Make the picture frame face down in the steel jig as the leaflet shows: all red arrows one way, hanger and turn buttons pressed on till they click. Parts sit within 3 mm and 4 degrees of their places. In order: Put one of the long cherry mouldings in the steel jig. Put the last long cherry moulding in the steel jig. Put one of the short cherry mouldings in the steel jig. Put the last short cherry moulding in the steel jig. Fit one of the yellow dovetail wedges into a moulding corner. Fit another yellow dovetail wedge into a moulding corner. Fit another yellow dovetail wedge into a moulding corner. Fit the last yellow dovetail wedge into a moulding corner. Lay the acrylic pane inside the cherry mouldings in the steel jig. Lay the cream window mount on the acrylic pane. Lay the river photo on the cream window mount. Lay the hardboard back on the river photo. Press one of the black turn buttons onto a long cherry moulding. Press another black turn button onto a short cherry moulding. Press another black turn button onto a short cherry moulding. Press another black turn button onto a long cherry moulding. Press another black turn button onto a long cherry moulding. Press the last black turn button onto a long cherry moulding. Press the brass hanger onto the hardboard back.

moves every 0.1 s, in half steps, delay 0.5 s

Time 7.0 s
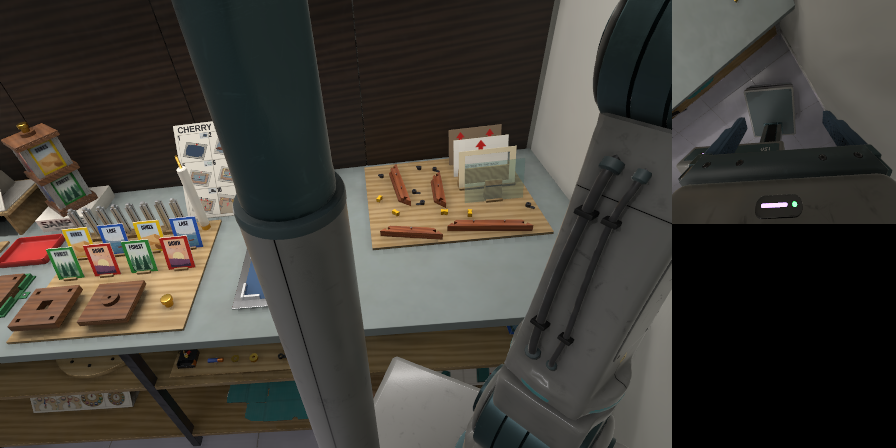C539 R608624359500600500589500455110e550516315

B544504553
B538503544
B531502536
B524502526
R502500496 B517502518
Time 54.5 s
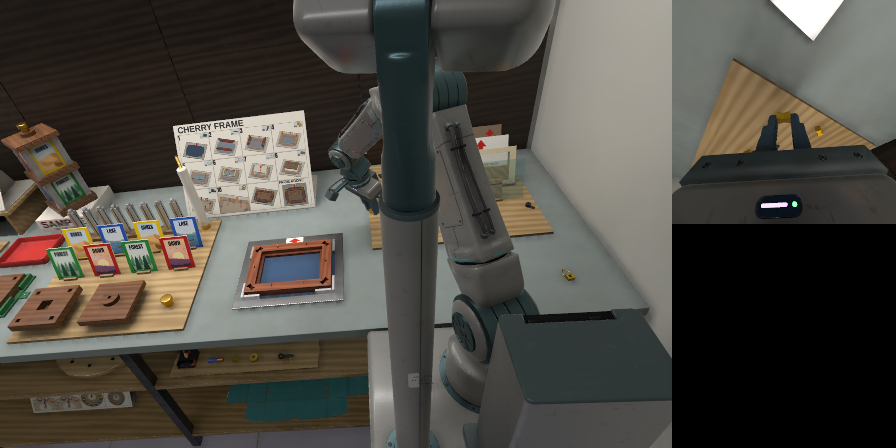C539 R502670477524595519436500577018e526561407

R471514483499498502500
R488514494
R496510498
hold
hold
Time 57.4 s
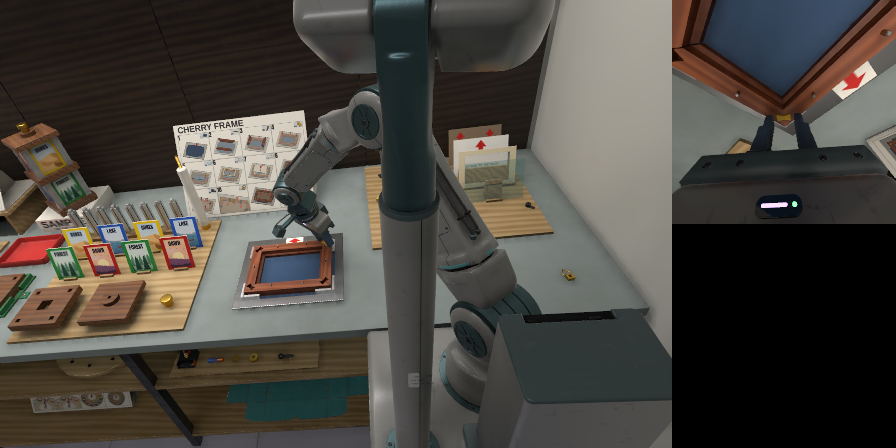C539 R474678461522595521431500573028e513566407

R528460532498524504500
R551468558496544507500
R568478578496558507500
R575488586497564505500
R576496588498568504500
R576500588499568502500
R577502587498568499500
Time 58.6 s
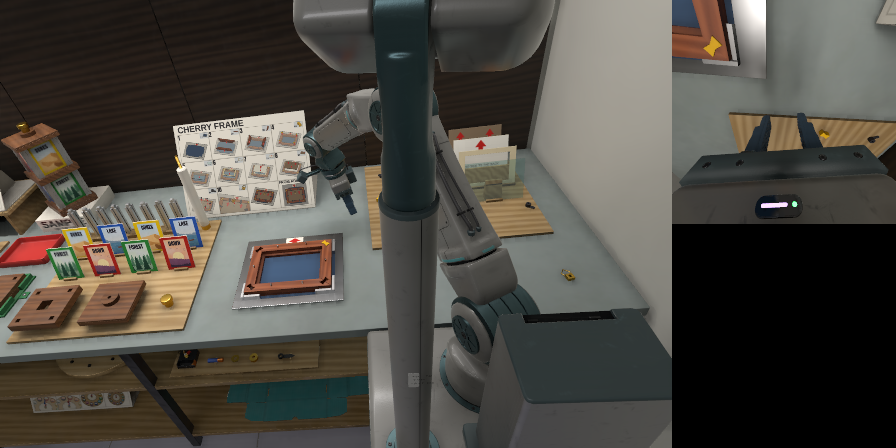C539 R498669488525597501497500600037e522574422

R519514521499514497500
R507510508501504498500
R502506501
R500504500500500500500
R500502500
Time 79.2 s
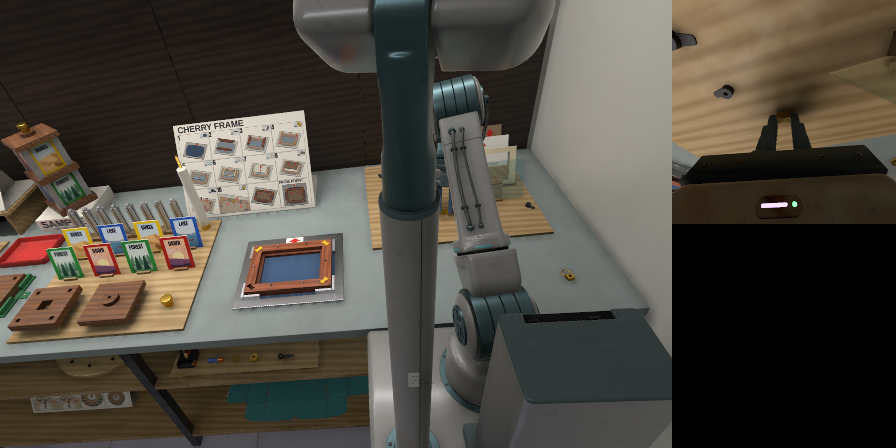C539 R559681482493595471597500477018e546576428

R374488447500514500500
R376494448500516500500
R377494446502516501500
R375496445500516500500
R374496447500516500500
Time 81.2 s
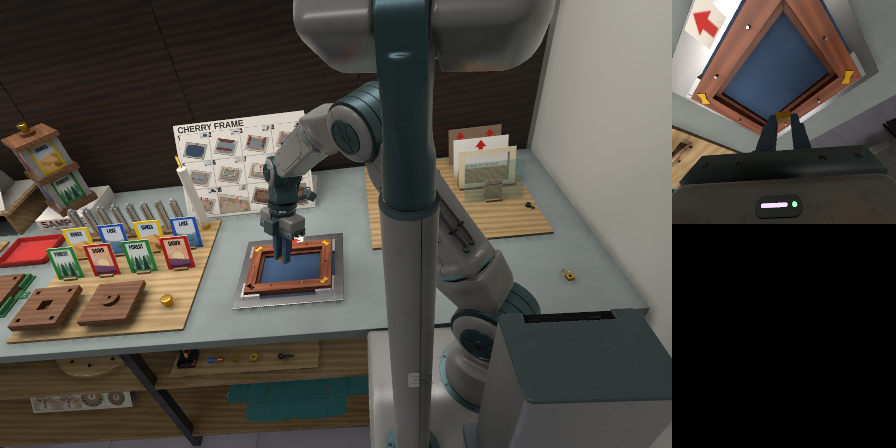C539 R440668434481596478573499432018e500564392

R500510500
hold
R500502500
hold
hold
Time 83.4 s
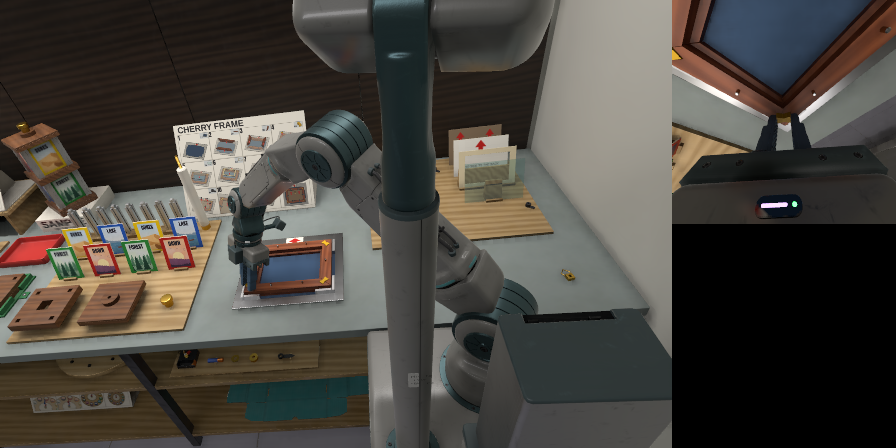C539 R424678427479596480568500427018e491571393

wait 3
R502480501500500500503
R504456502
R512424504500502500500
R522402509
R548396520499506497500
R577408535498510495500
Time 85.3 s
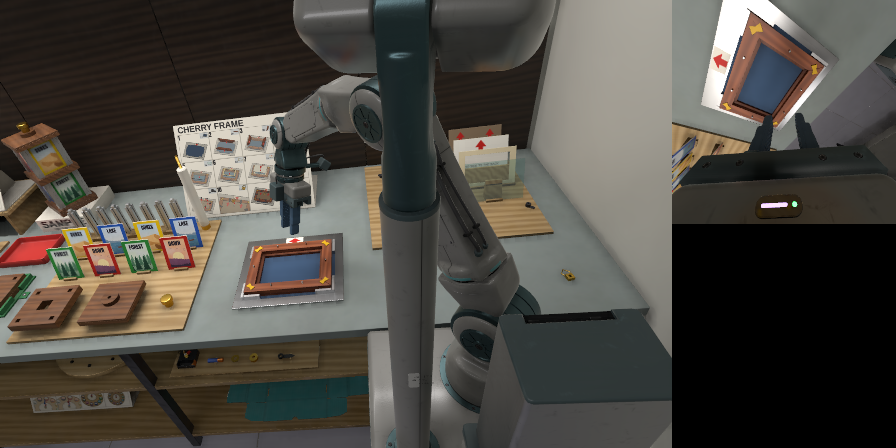C539 R462647443483596479555491417031e517554388

R623500554497514492500
R624500552496514491500
R621500553497514489500
R621502553498514490500
R624500552497514492500
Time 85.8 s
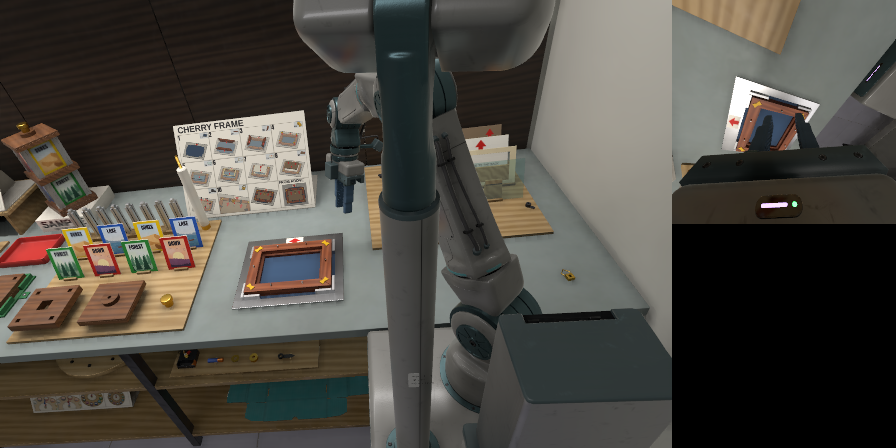C539 R495647457487596477543484411031e524554394

R624500552497516492500
R621500553497516492500
R621500553498514490500
R623502554498514490500
R624502552498514490500
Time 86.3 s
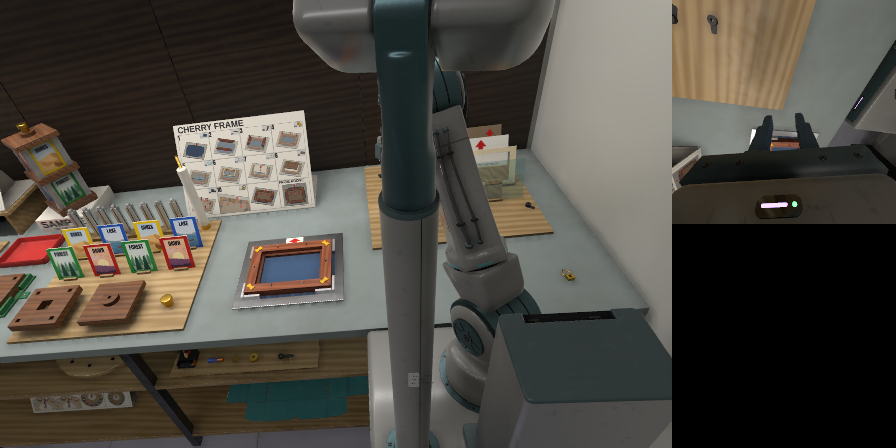C539 R528647470491597475529479407031e530558405

R624502552497514492500
R622502551499514493500
R618508551500514491500
R607510546500512491500
R585514537499510493500
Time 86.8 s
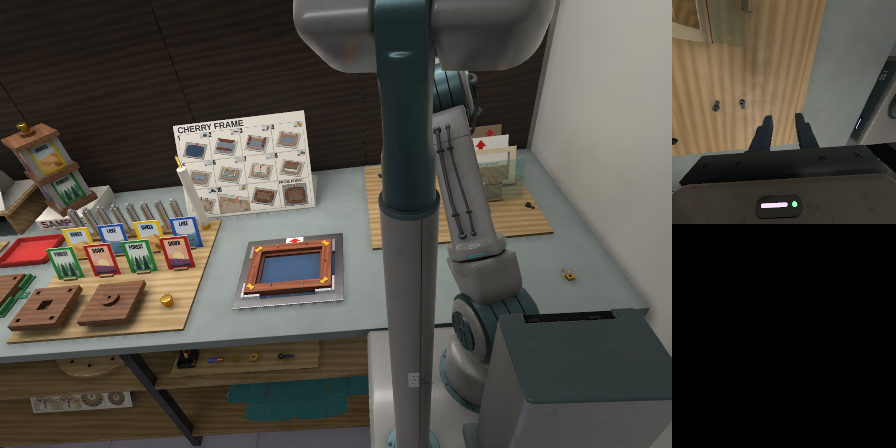C539 R561647484495596474514475404031e540568420

R560514524500508496500
R531514514
R511512505
R502508501
R500504500
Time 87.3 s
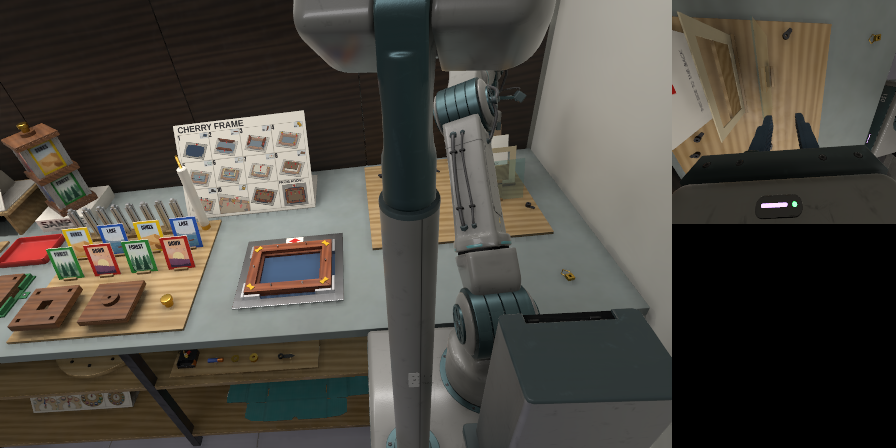C539 R592648497499596473501473404031e557585435

hold
hold
hold
hold
hold
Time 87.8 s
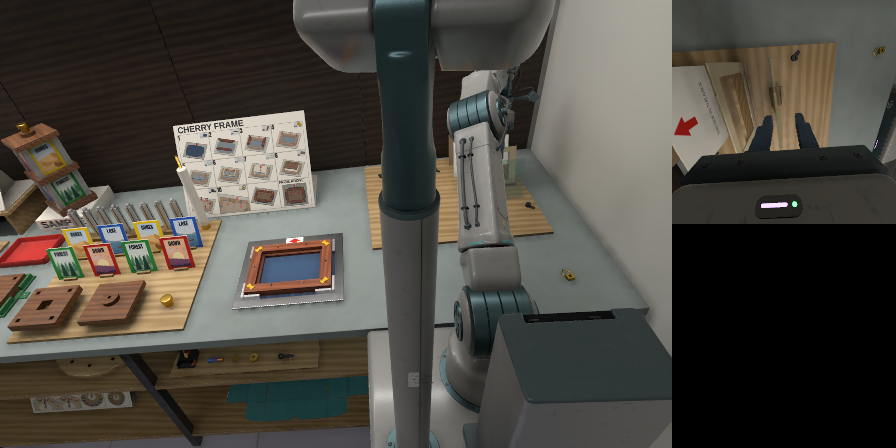C539 R598651499499596473498473404031e560589437

R499520502
R499540502
R499548502
R500538500
R500522500
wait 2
R500498500500500500468
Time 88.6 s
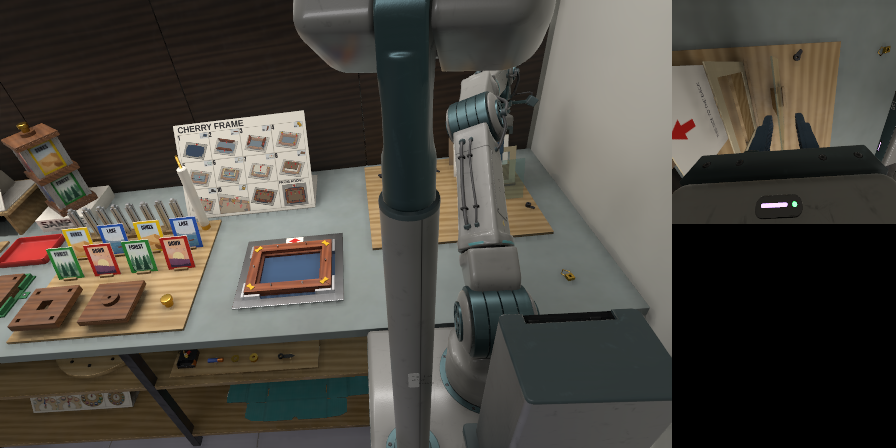C539 R598657500499596473498472404031e559591438

hold
R501500498
hold
hold
hold
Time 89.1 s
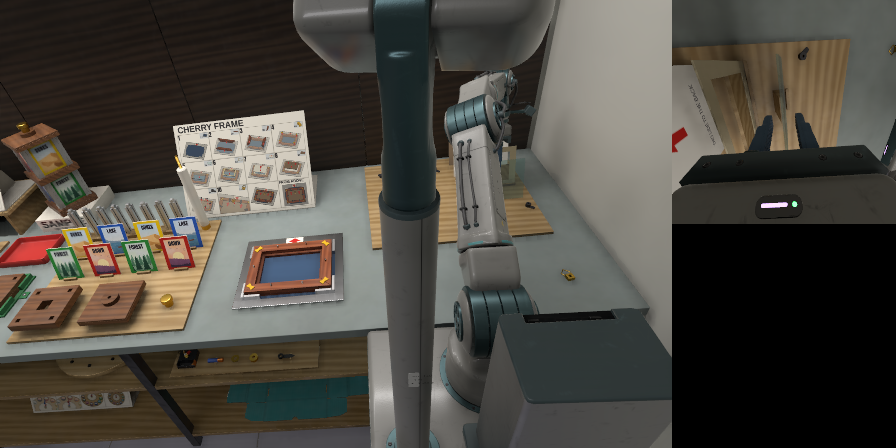C539 R598661500499596473498473404031e559592438

R498482499
R490464497
R458456485498500499500e464470486
R421462471494500499500
R390474459492500498500
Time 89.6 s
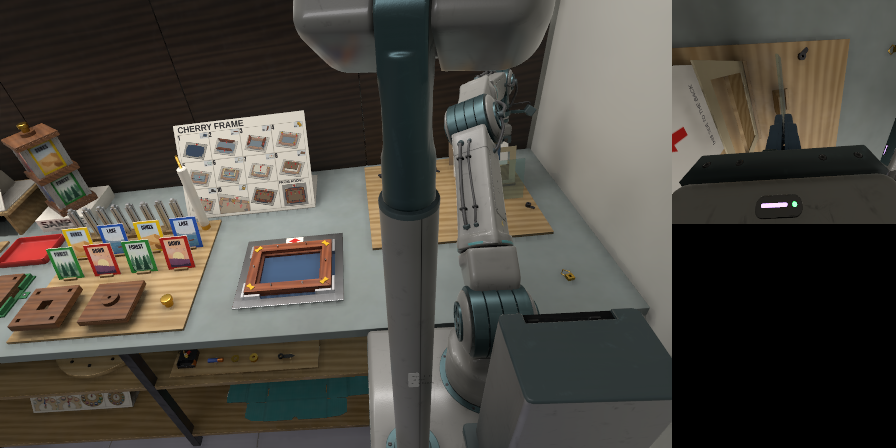C539 R598660500499596473498473404001e559591438

R380484454492500498500
R376492452491500500500
R375496454491500500500
R376498452491500500500
R374498451492500498500
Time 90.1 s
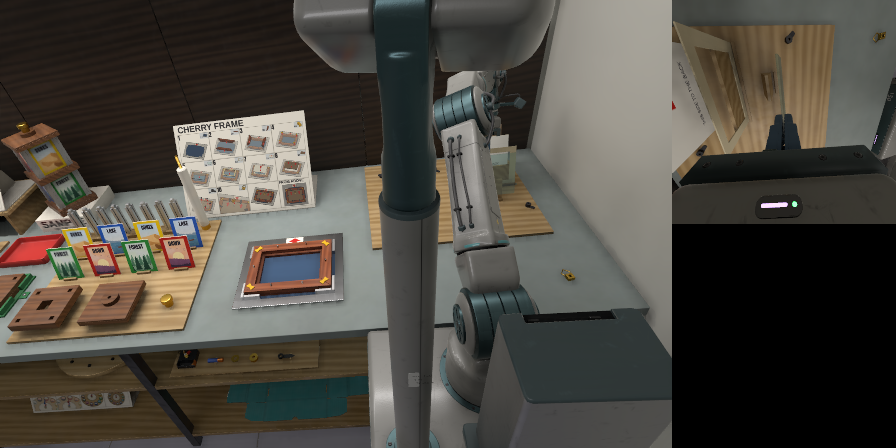C539 R583652494500595470497470405001e548582433

R373498453492500498500
R373500453491500500500
R376500452491498500500
R376500452491498500500
R374498451491500500500
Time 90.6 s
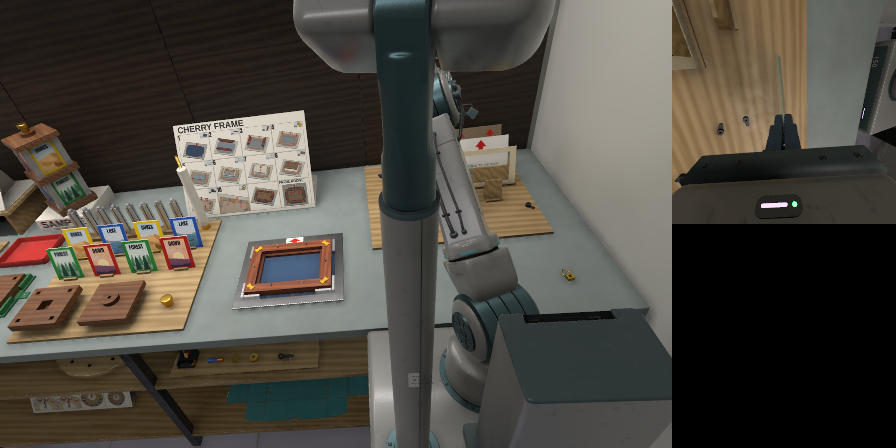C539 R549651482501593463497463407001e530572422

R374500451491500500500
R375500454491500500500e449506476
R375500454491500500500e448510478
R374500451491500500500e452514480
R374500451491500500500
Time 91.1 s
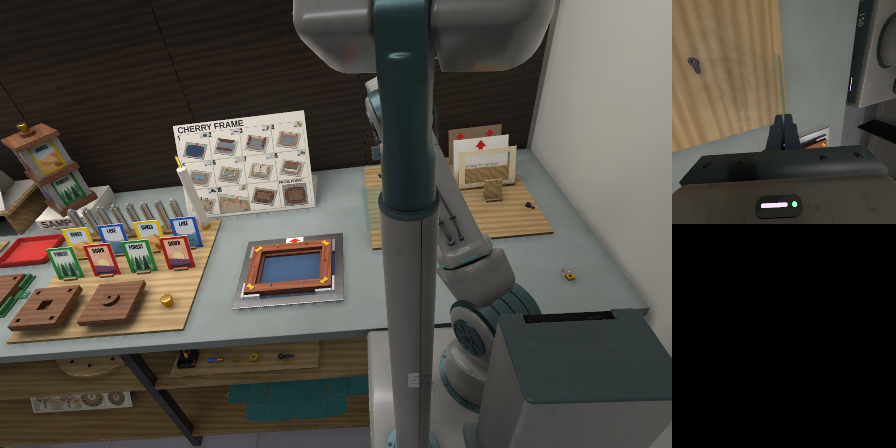C539 R516651470502590456498456410001e517569413

R376500452493500501500
R378502453493500501500
R382506453493500501500
R390510457491500500500
R414514467494500499500
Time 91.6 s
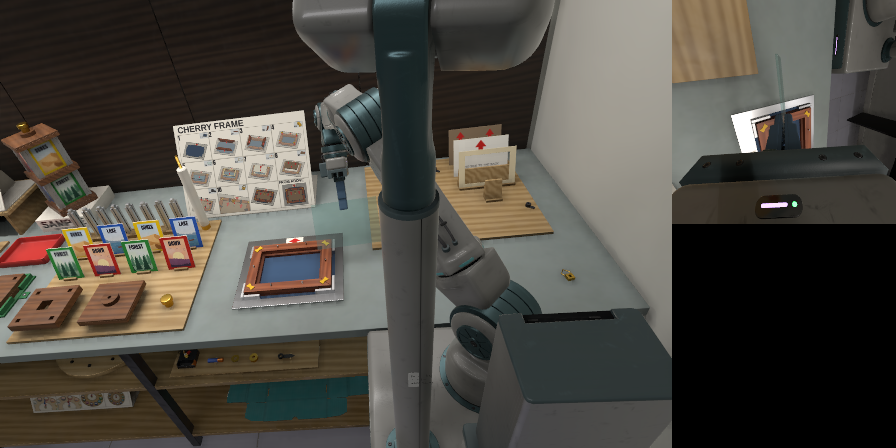C539 R482651457503586449498449414001e504572408

R442518477496500500500
R471516490
R490514497
R500508500
R503504499
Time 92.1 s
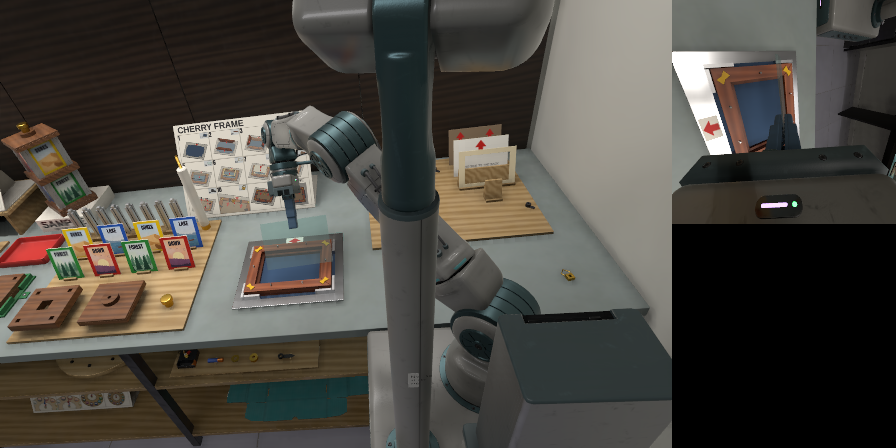C539 R452653446504582444498444417001e492580406

hold
R500500500
hold
hold
hold
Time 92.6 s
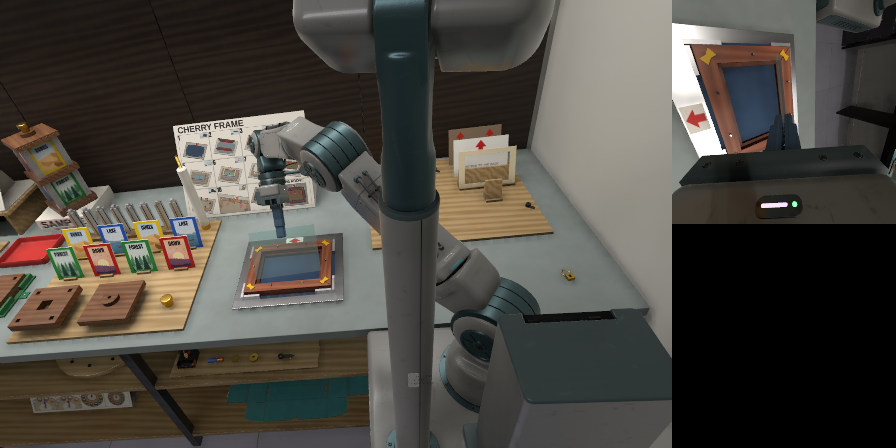C539 R448656445503582443498443418001e490582407

R501504498
R499510497
R497514496
R496514498
R495510497
R494504499
R496500498
R501500498501502503500
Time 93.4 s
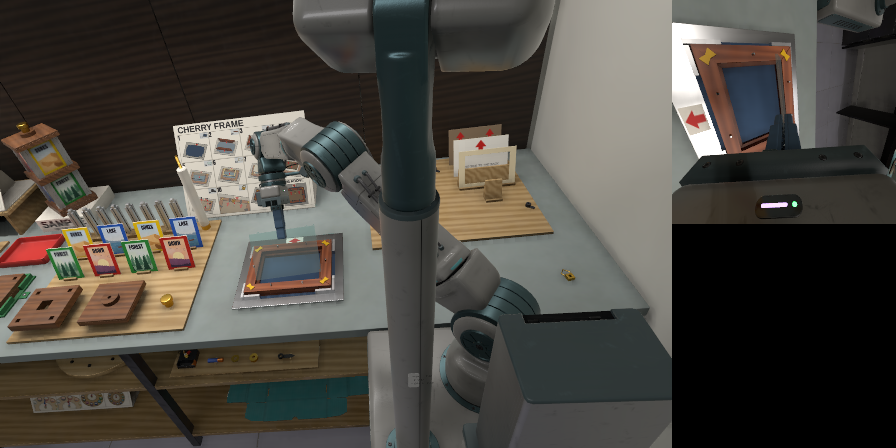C539 R448658445503582443498443418001e490583407

R505508496500504504500
R505514494499504506500
R505514494500504504500
R503506495
hold
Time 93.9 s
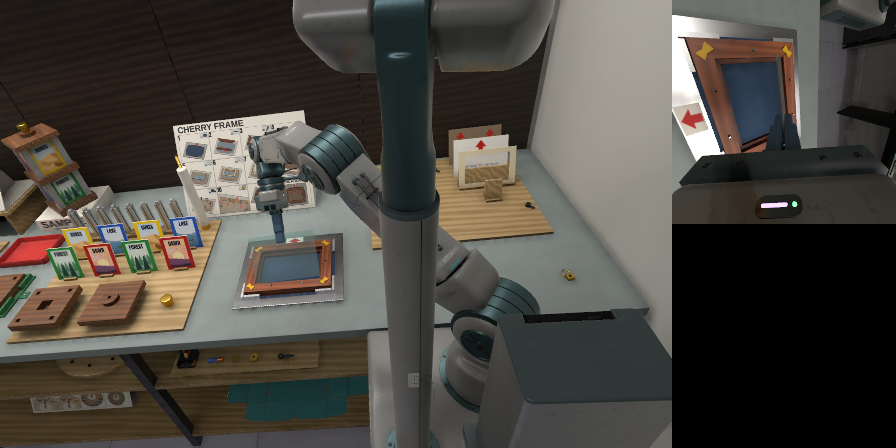C539 R447660444503582443498443418001e489583407

R501502498500500500500
hold
hold
R500502500500500500511
hold
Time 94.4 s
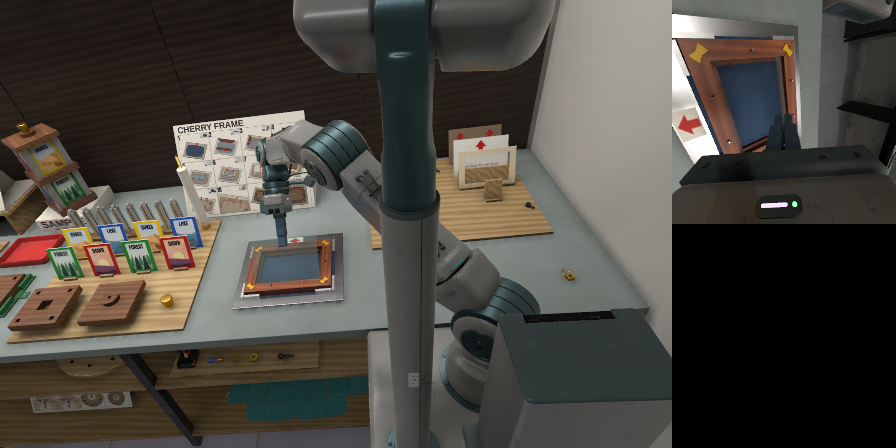C539 R448662443498582443497443418001e490581406

hold
hold
R500498500500500500518
R502494505
R502492510
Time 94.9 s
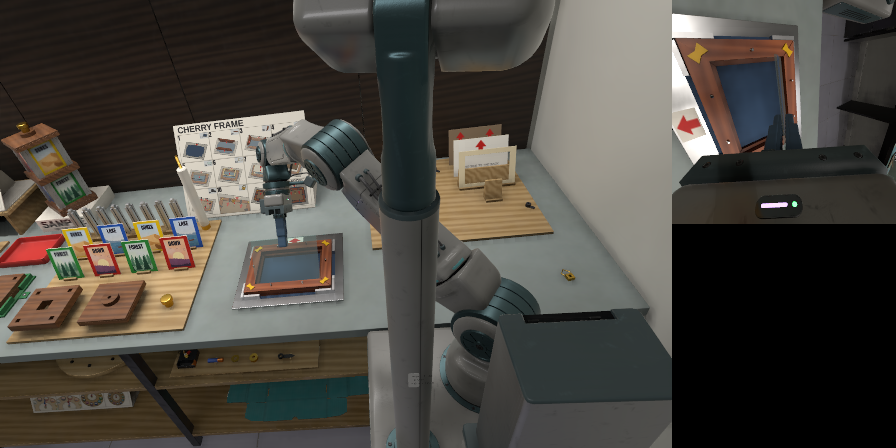C539 R448662443498582443497443418012e490581406

R503506520
R501524528
R501538530
R500540527
R501538521
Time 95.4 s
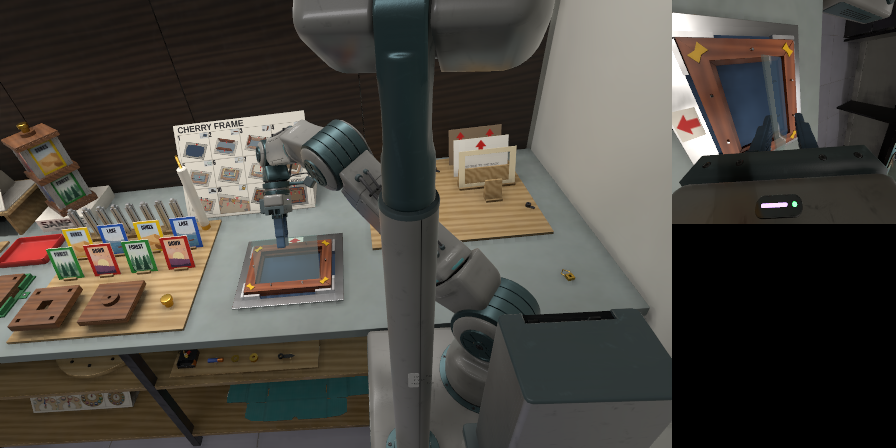C539 R448662444498582443497443418030e491582407

R501536516
R501528512
R501520507
R500510509
R501504512
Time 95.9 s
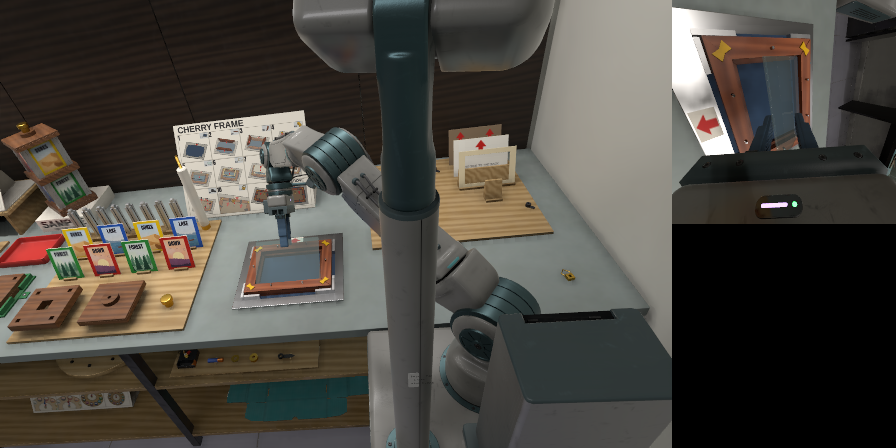C539 R449669450498582443497443418030e489590413

R501500512
R502498510
R501498512
R500500513
hold
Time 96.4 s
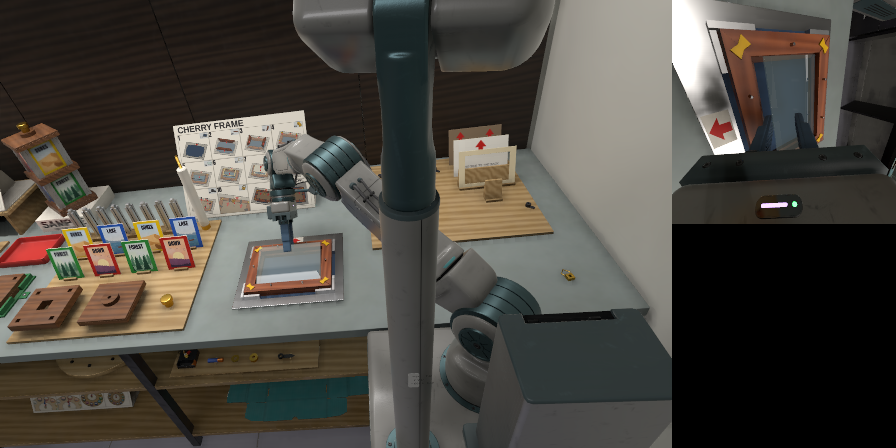C539 R449675453498582443497443418030e489594416

R501500503
hold
hold
R500480500
R502456501
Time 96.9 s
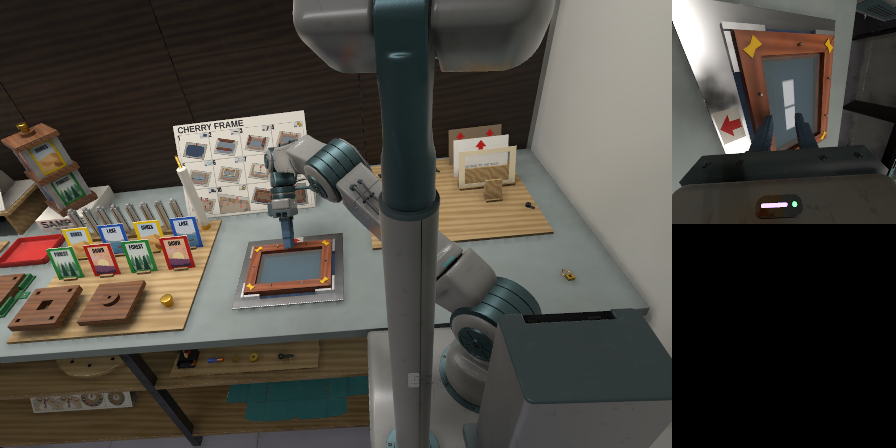C539 R449675457498582443497443418030e489597418

R513426505503500499500
R530408511504500500500
R559404526506500501500e530446486
R586418538507500499500e539450491
R605442545510500498500
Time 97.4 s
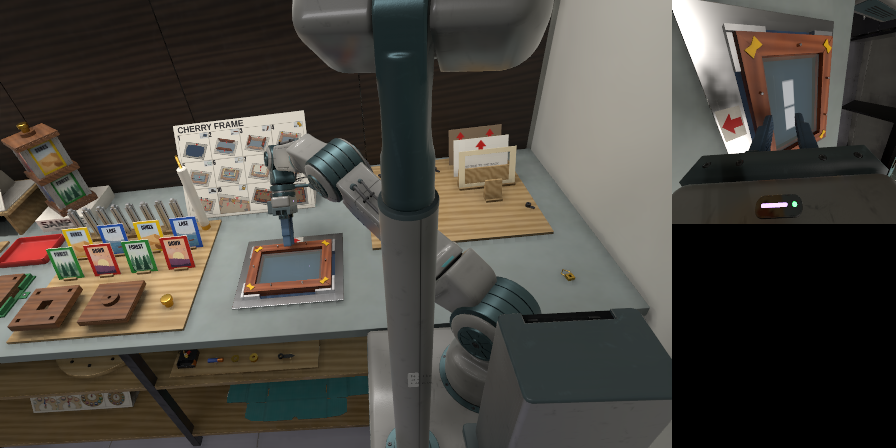C539 R449670457498582443497443418030e490595417

R616464550512500499500
R619482552512500499500
R622494551512498499500
R624498552513498500500
R624500552514500498500
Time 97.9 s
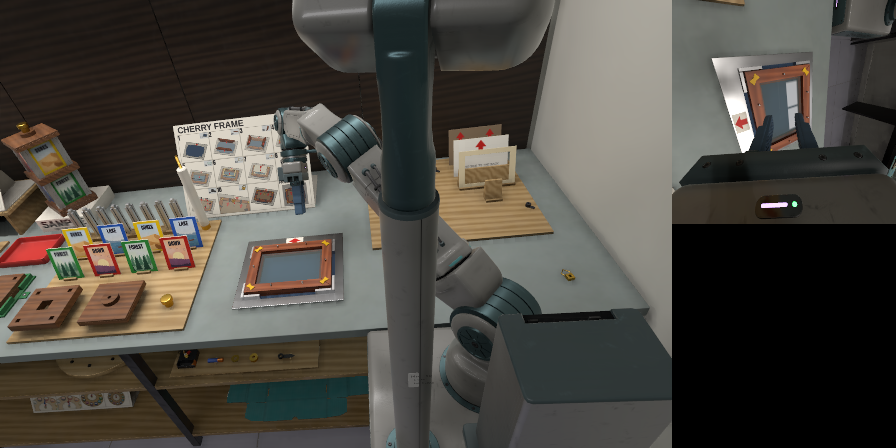C539 R466649464498586448497448414030e499581414

R622500551513500497500
R621500553512500499500
R623500554513500500500
R623500554514500498500
R622498551514500498500
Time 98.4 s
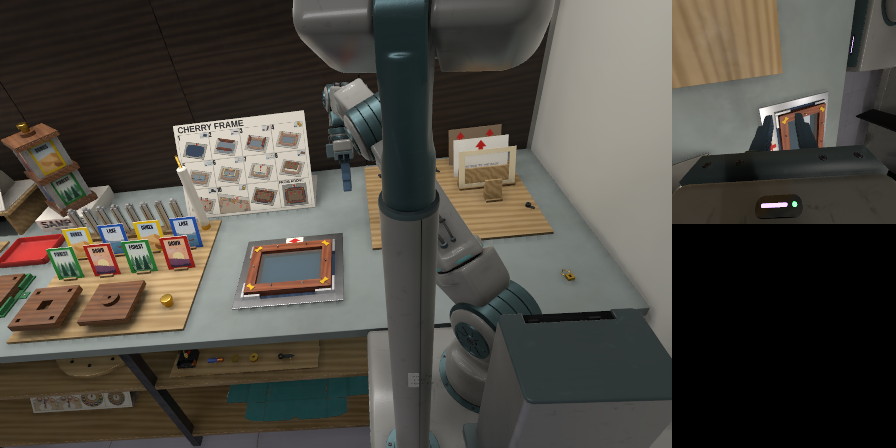C539 R499647477498591459497459409030e512574417

R622500551513500500500
R622500551513500500500
R622500551513500500500
R622500551513500497500
R624500552513500497500e558536536
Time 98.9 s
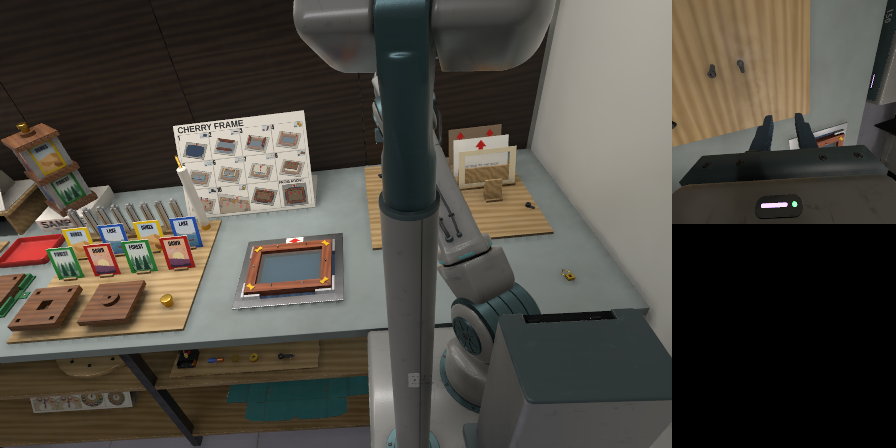C539 R532647491499595470497470405030e525574423

R623502554513500500500
R622504551513498500500
R617506549513500500500
R607510546513500500500
R585512537510500498500
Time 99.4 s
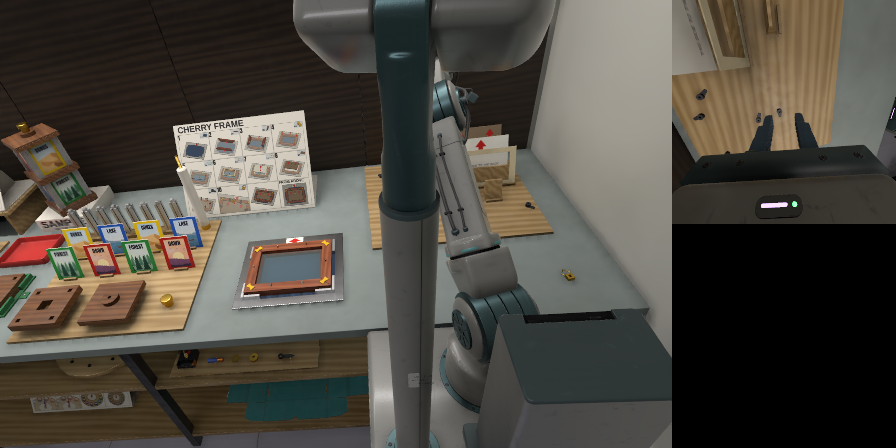C539 R565646504500598481497481402030e541581432

R560514524507500499500
R529514513
R512512506
R503508504
hold
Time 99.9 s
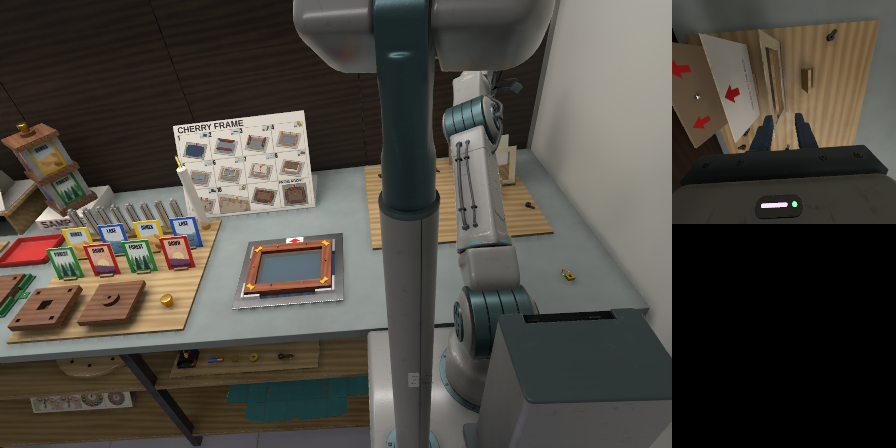C539 R594648516500600491497491400030e562596440

hold
hold
hold
hold
hold
